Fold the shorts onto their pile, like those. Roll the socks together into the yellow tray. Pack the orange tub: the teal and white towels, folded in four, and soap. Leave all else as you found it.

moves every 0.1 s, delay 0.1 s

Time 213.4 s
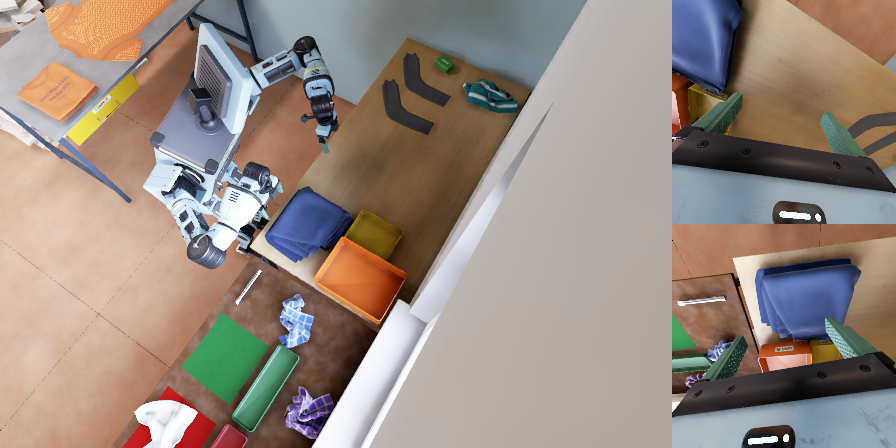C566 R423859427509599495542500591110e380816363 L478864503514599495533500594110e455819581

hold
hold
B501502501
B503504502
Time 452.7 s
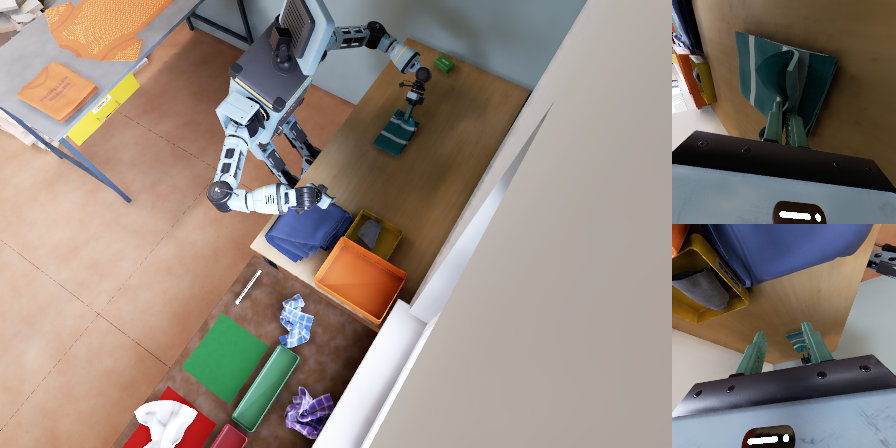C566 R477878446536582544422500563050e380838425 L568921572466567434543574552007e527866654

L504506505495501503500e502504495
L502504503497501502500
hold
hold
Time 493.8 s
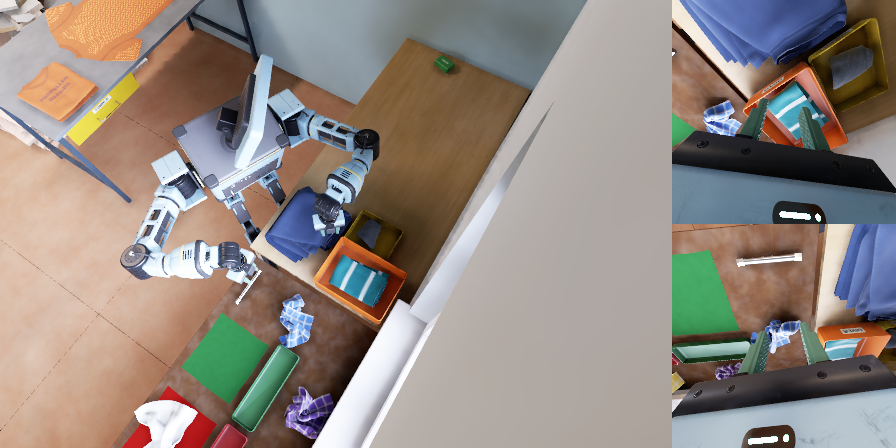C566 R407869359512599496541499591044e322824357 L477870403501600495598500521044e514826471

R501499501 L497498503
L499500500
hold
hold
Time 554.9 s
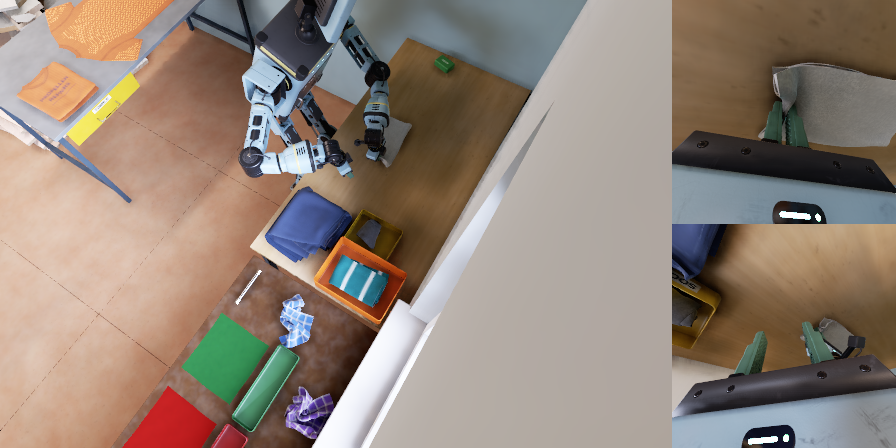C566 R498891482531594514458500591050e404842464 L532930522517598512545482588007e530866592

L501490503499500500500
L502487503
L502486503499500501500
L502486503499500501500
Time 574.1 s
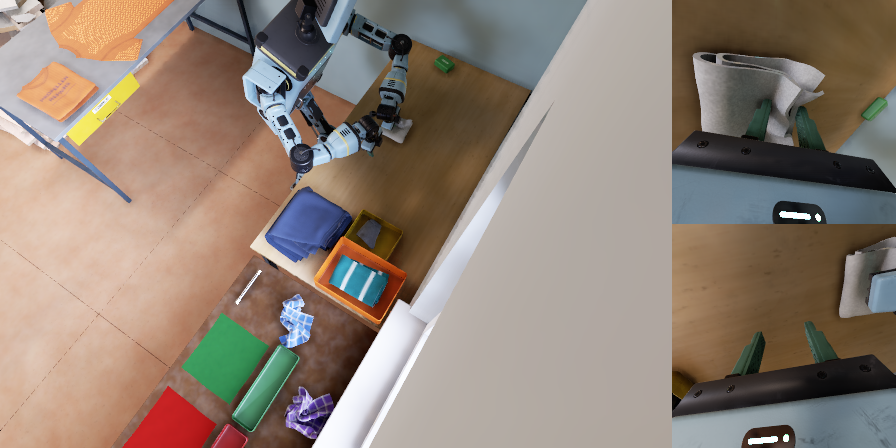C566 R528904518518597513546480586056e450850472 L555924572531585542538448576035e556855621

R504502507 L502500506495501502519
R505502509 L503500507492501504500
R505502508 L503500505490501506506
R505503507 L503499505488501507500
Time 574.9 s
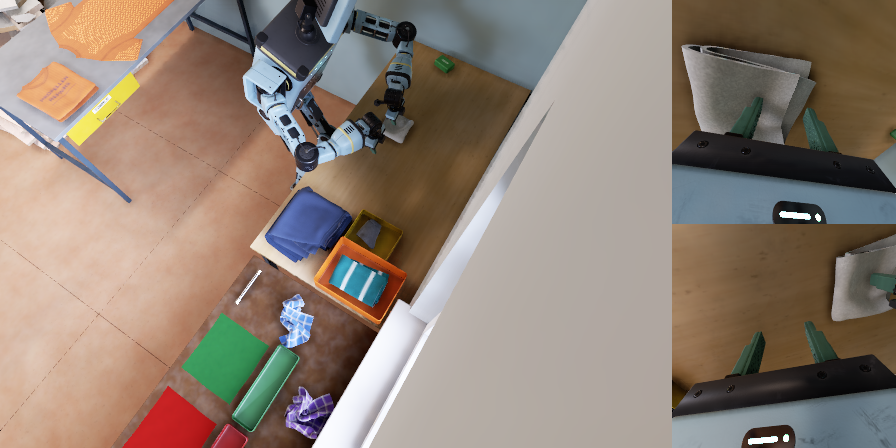C566 R531906524518597513546480586056e456851475 L557922575518597517546476586058e562854640

R504503507 L503489504485502508500
R505502507 L503491504485501508500
R505502508 L503493505486501508500e498499534
R505502508 L502495503486501508500e497500532
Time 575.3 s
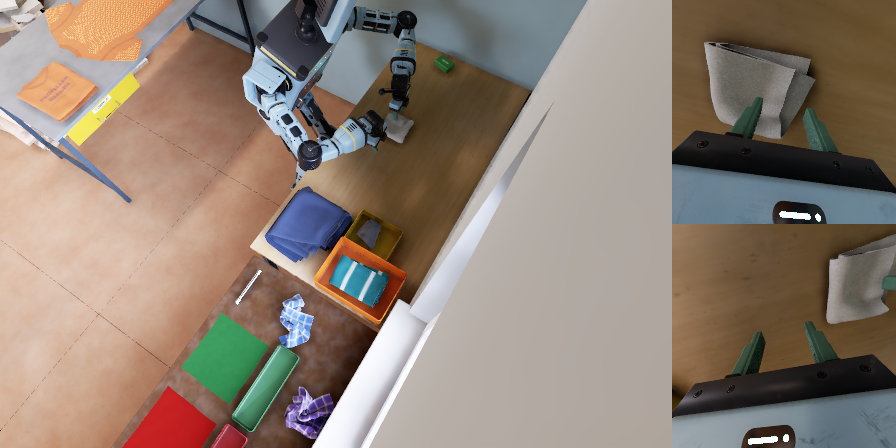C566 R533907527518597513546480586056e459851477 L558917577506600494549502587058e563854657

R504502507 L502497501486501507500e495504529
R502502504500500501500 L501500501491501505500
hold
hold
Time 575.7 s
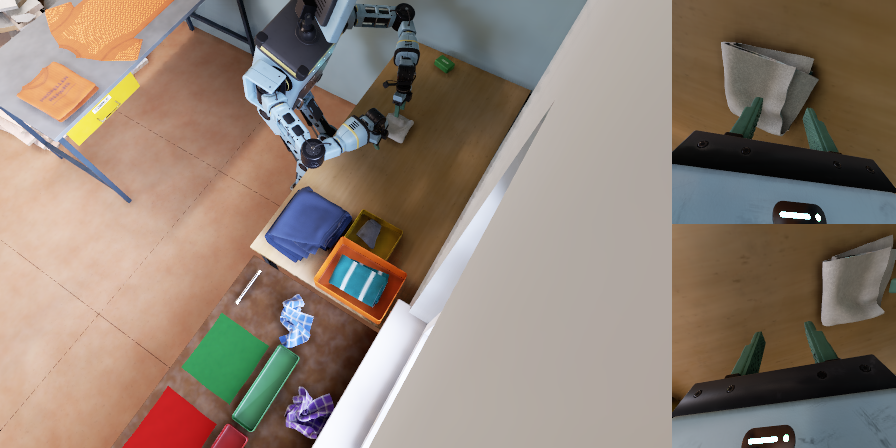C566 R535907530518598512546481586056e461851479 L559915578496597476549523584058e562854668

hold
L497505497506502496494
L494511494512503493486
L493513492514503492500
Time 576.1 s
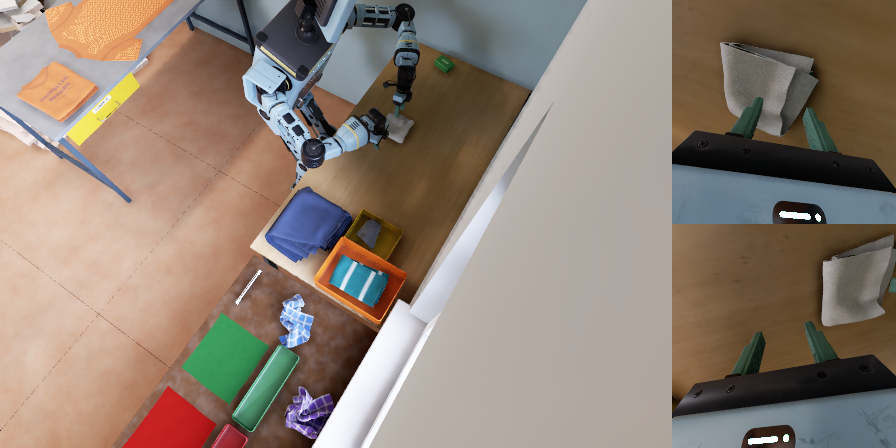C566 R535908530518598512546481586056e461851479 L558916578497598479551520584052e562854666

L494512492513503493500
L497510496509502495500
L499508499504500497500
L500508500502500498500
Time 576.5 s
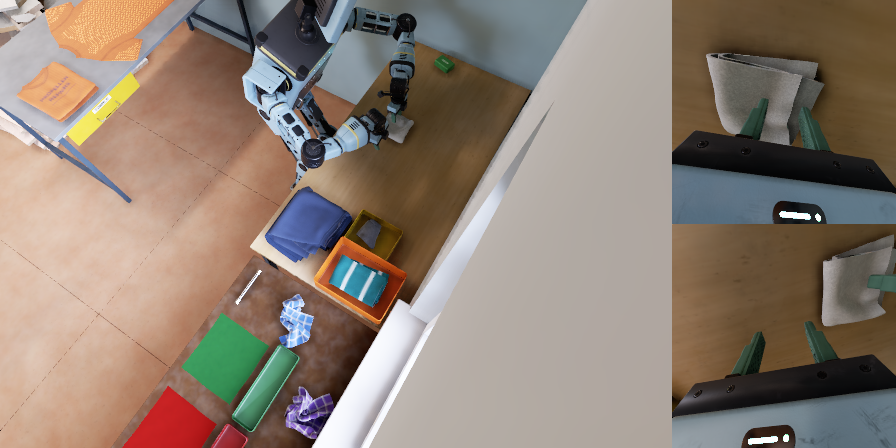C566 R535908530518598512546481586056e461851479 L556922575507600497555499583044e563855652

L500508501502500498500
L499508500502500499500
L499507500502500499497e500499494
L500504499502500499500
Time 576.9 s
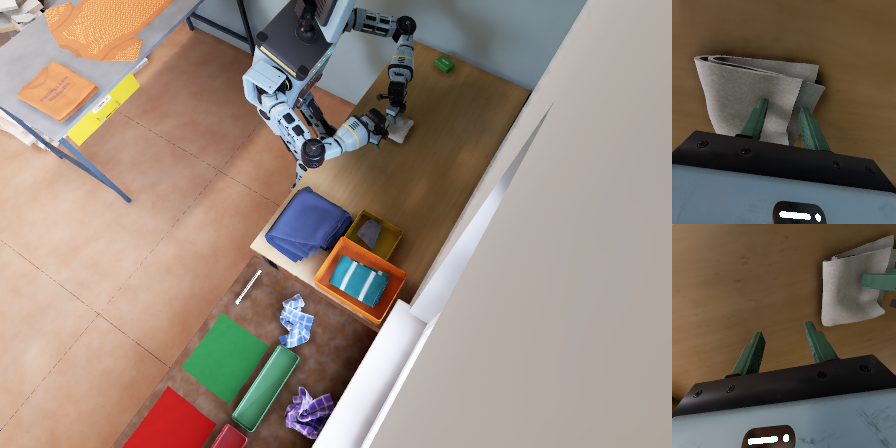C566 R535908530518598512546481586056e461851479 L556925575509600500555495584044e562857650

L500501498501500499492
L499501498501500499500
L498500498501500499491
L498500498
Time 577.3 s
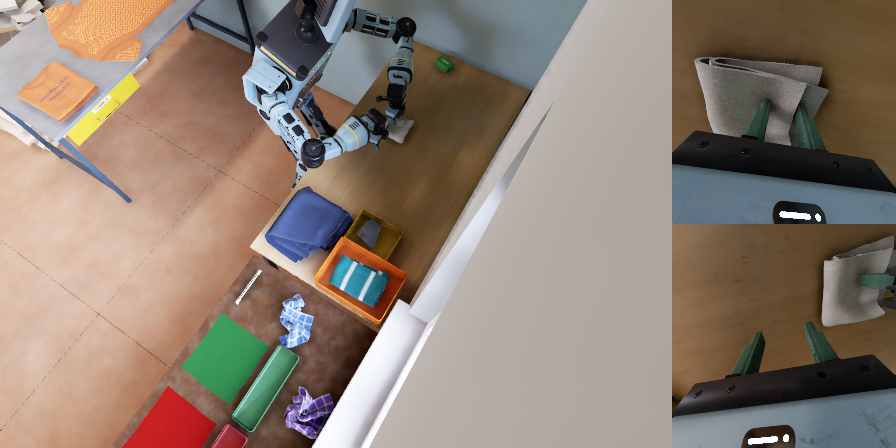C566 R535908530518598512546481586056e461851479 L556926574511599502555492583036e562856648

L498500498501500500495
L499500498502499499500
L499500498502499499496
L499501498501500499500
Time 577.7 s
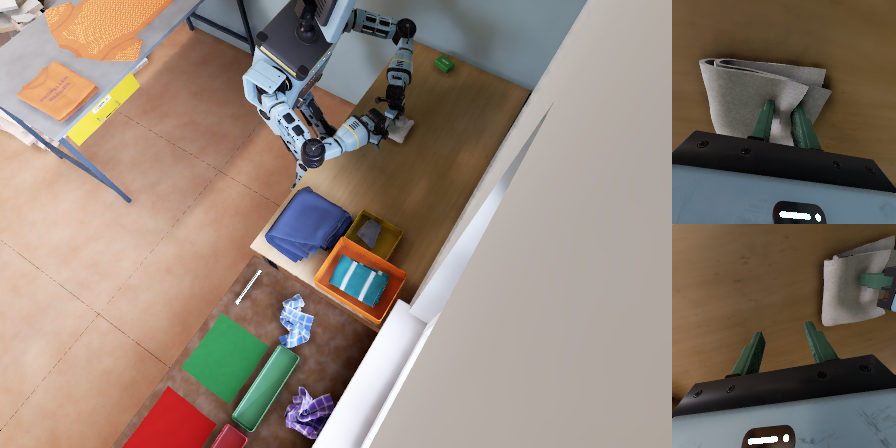C566 R535908530518598512546481586056e461851479 L555926573512599504554490584027e562856646

L499501498501500499496
L499500498502500499500
L499500498503500498496
L499500498503500498500
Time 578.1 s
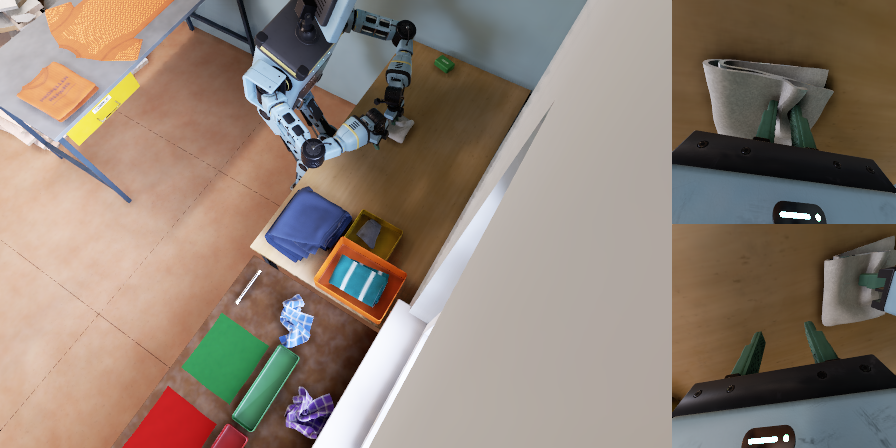C566 R535908530518598512546481586056e461851479 L554926572514599506554487583019e562856643

L498500498502500499495
hold
L499501499500500500494
L499501498
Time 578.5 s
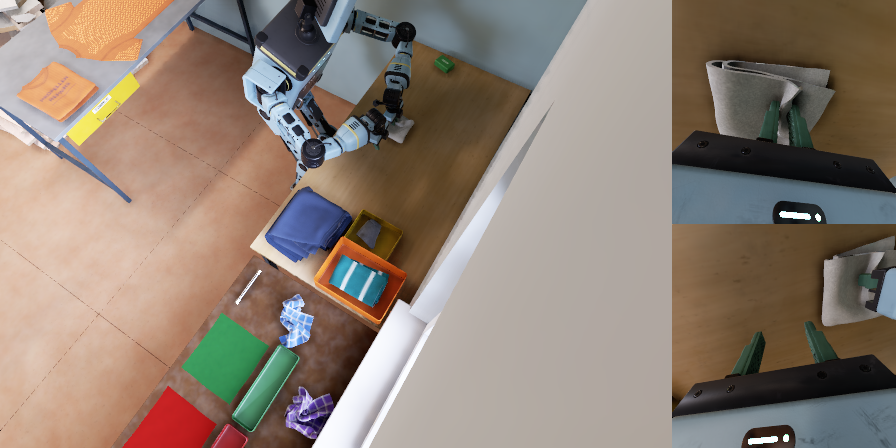C566 R535908530518598512546481586056e461851479 L554926572515598509553484583015e561856641

L499501498
L499501498
L498501498500500500494
L498501498
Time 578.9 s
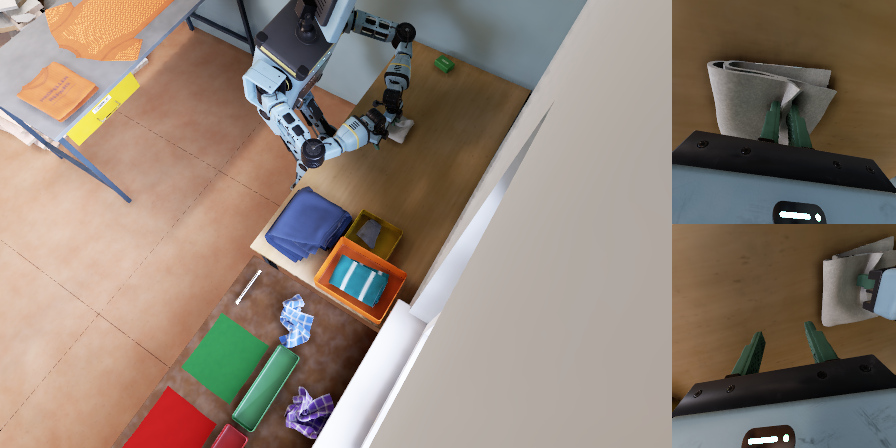C566 R535908530518598512546481586056e461851479 L553926571515598509553484583013e561857640

L499501498500500500495
L500500499500500500495
L500500500500500500495
L500500500500500500495
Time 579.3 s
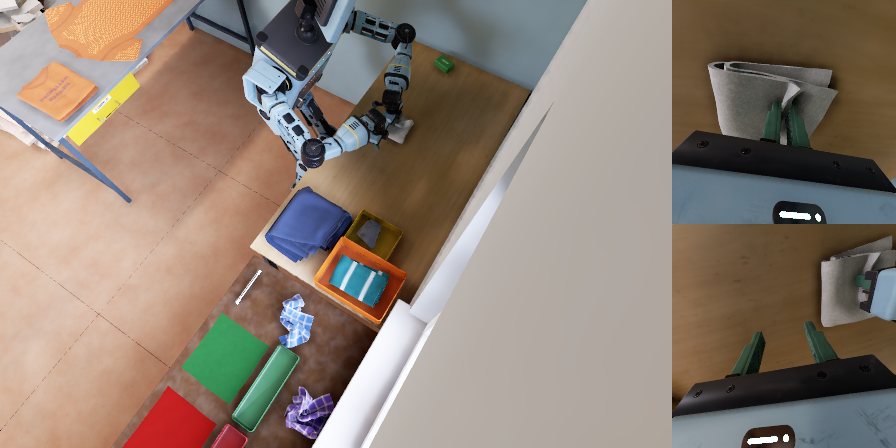C566 R535908530518598512546481586056e461851479 L553926570515598509553484583010e561857639

hold
hold
L501497501497500502500
L502494502493500505500
L503494504490501506500
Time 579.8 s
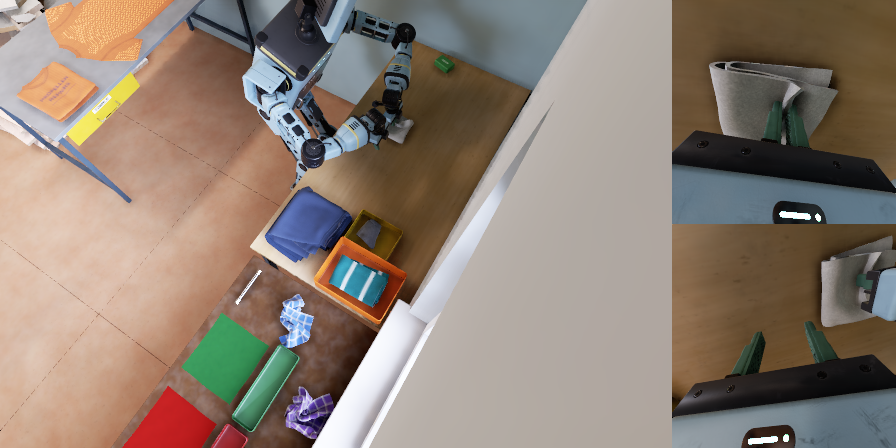C566 R535908530518598513546481586056e461851479 L553926570514599507554486583008e561857641

L503495505490501506500
L504496506489501507500
L505498507489501507500
L505499508489501507500
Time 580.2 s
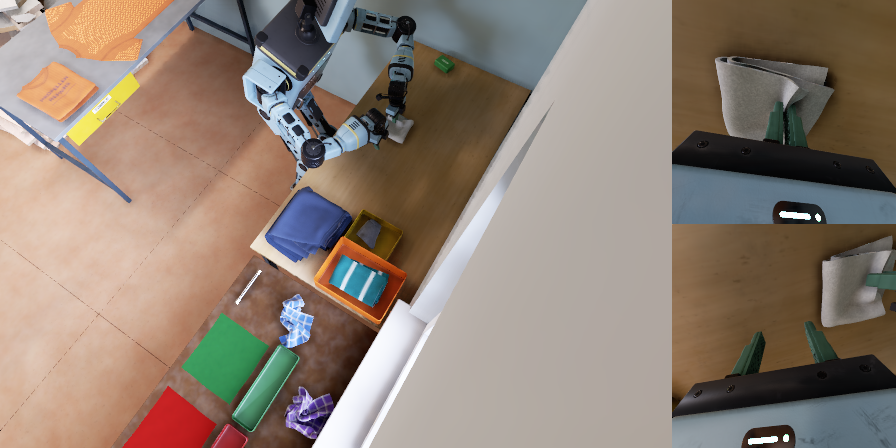C566 R535908530518598513546481586056e461851479 L554923572504600492555505583005e562857653

L505500508489501507500
L505501507490501507490
L504501506491501506500
L502501504
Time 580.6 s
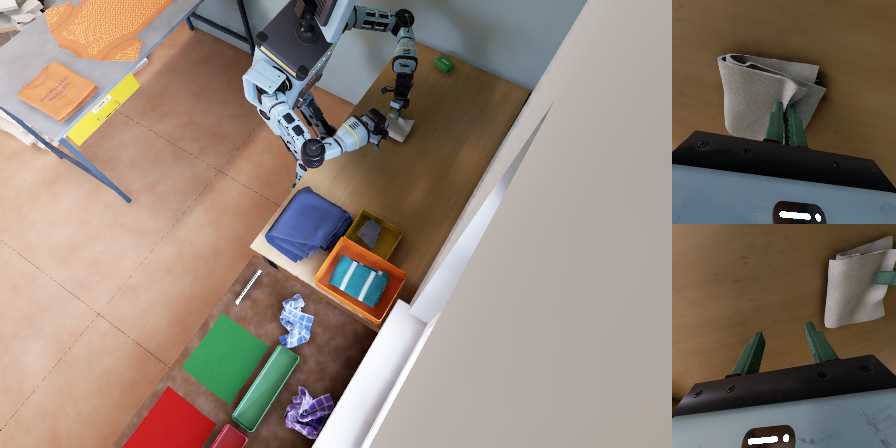C566 R535908530518598513546481586056e461851479 L557923576493597476555524580005e561859665

L501500501498500501500
Le501497501
hold
hold
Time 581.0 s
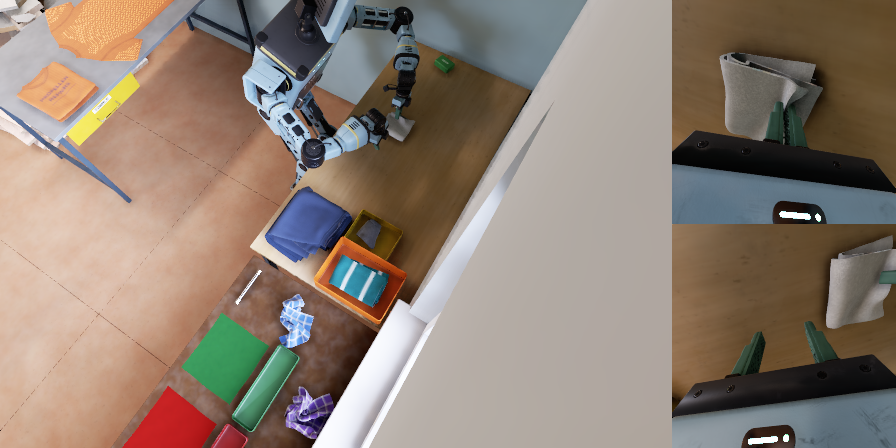C566 R535908530518598512546481586056e461852479 L557923576490595472554529579005e560859669

hold
L499501501494501504500
L500501502489502507514
L501500503491501506505
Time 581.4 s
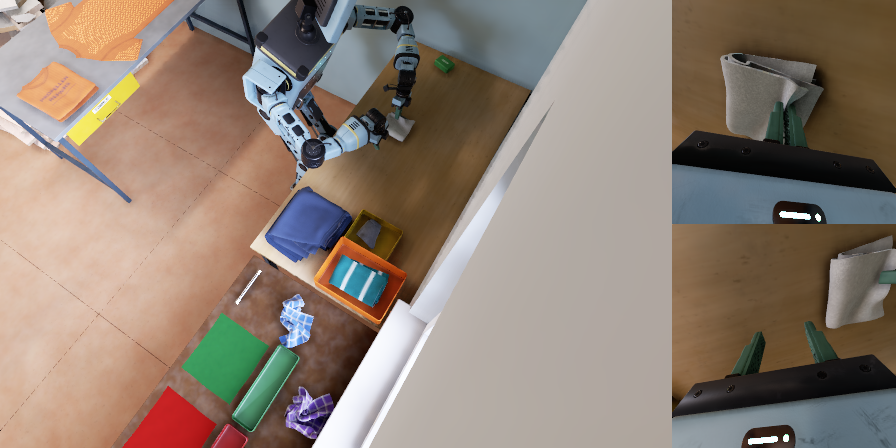C566 R535908530518598513546481586056e461852479 L557924577488594469554533578005e560859670

L501499501494500503507
L501499500496500502500
L501500501497501502515
L501500501497501502500
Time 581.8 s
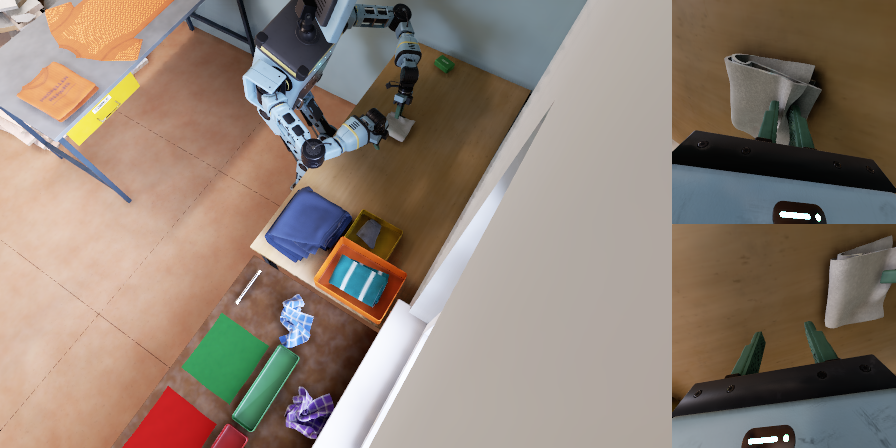C566 R535908530518598513546481586056e461852479 L557923577482590459552544573017e558861675

L501500502497500502500
L504499507
L507499512
L509498514
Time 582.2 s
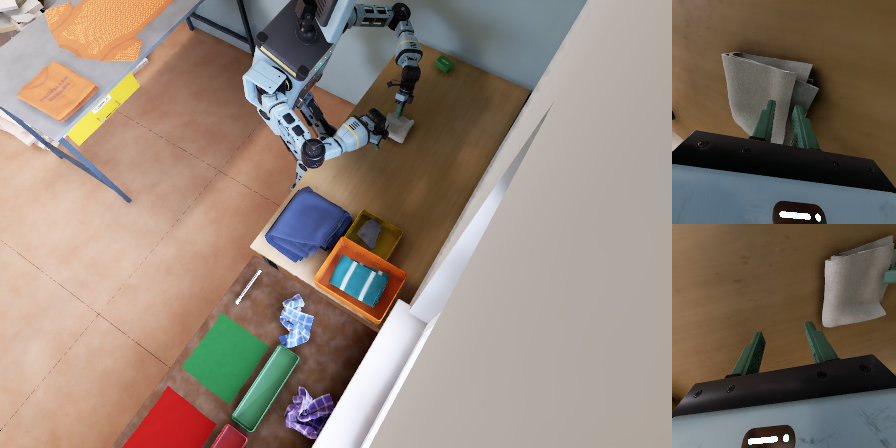C566 R535908530518598513546481586056e461852479 L559923579479587456552548571025e558861678

L509497515501500500504
L509488514504500498500
L509479513507499496505
L509475513508499495500
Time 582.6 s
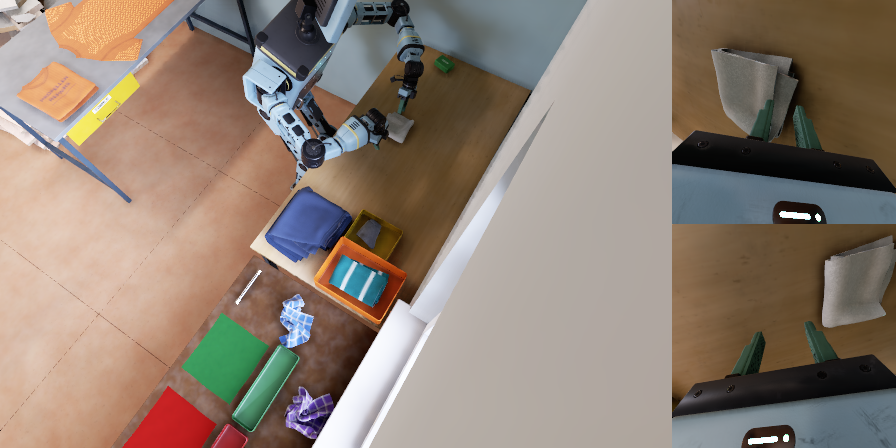C566 R535908530518598513546481586056e461852479 L563921585480589458552545572029e557859682

L508477513507499495500e503483502
L505486508505500497500
L501496503502500499500
hold
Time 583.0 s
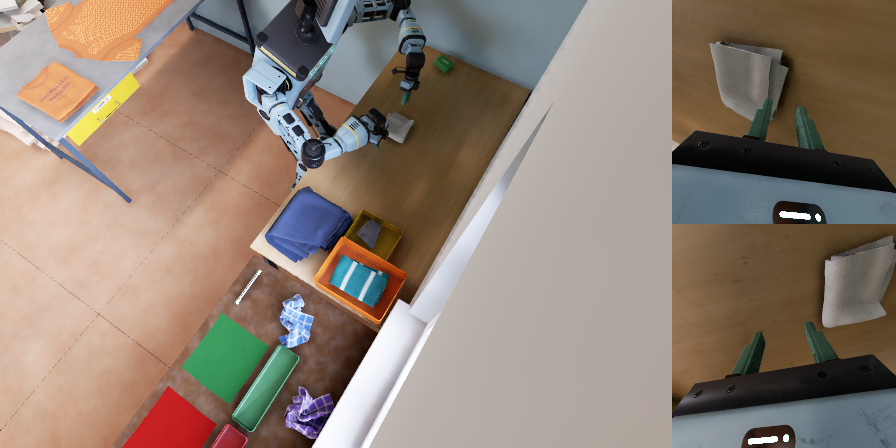C566 R535908530518598512546481586056e461852479 L566911590487594467554534577033e558852684

hold
L512499515503502499507
L524499531506503497514
L529499537507503496500
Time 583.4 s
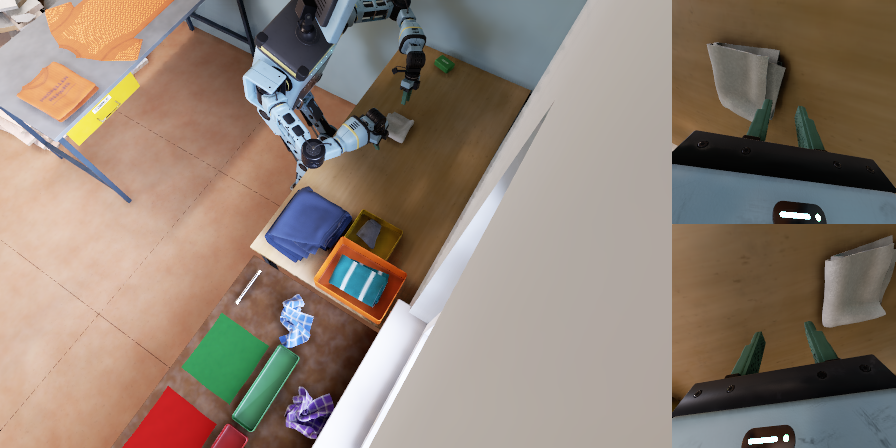C566 R535908530518598513546481586056e461852479 L568911593488594469555532577033e557852685

L528499537507504496508
L528499536507504497500
L528499536507503497508e496492510
L528499537507503496500e495491511
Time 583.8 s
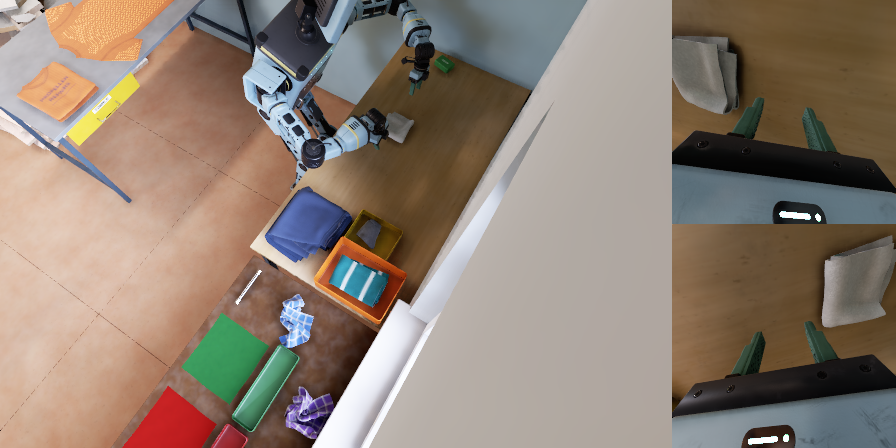C566 R535908530518598512546481586056e461852479 L581911609492598479561521576055e555849691

L527499537507504496507
L527499537507504496500
L528499536507503496507
L528499536507503496500
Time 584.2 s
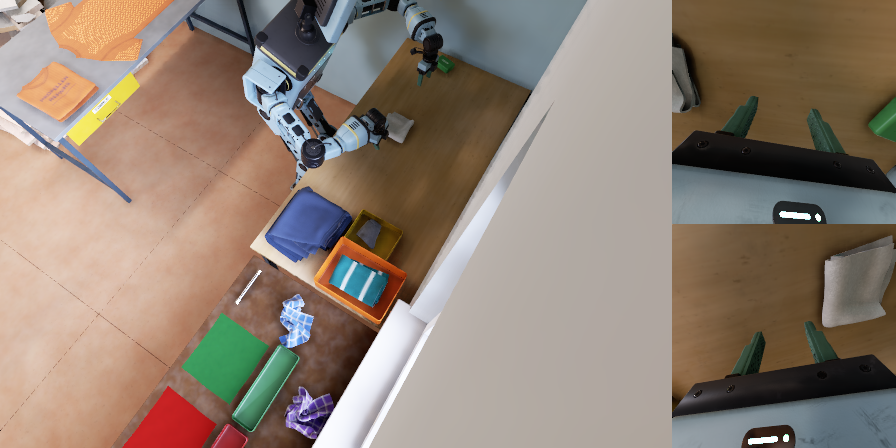C566 R535908530518598512546481586056e461852479 L593911625497599490566510574070e553847695

L528499536507503497504
L525500533505503497500
L522501529504503497504
L521501527504503498500e500496501
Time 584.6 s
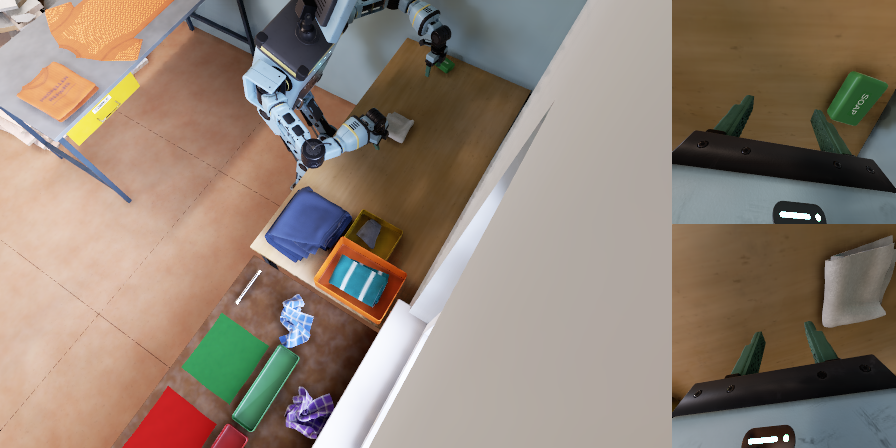C566 R535908530518598512546481586056e461852479 L606910640502600499570500572081e552846697

L522501527504502498503
L522500527503502498500
L521502526503502498500
L520509526
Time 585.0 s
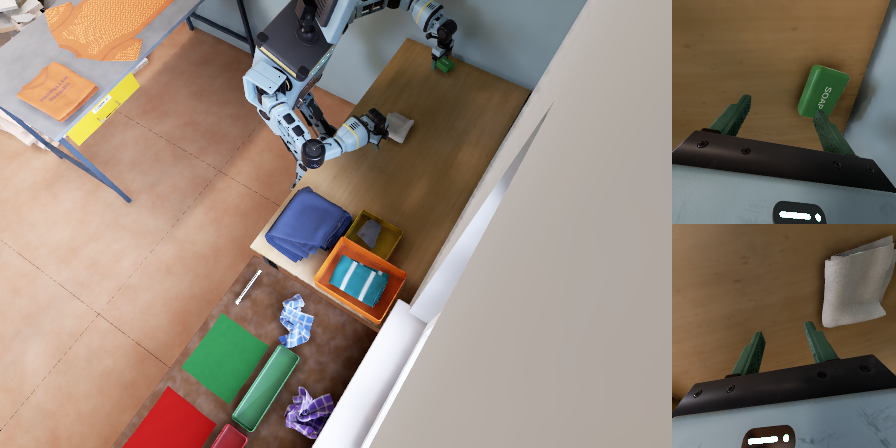C566 R535908530518598512546481586056e461852479 L615911652504600504572494569088e552845697

L518514524501501499500
L511511515
hold
R500500500
